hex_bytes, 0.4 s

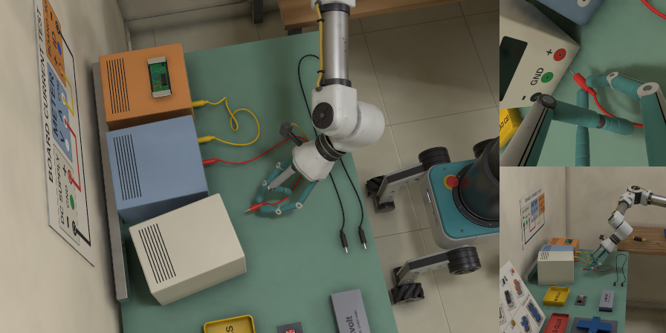R -6 1298 433, -62 73 -29, 66 69 30, 37, tips 0 53 155, 10 6 201, -9 5 201. Camera 1351, -2 93 37, 100 2 0

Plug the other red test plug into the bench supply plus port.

81780484080982481BDF7800800800800800800800800800
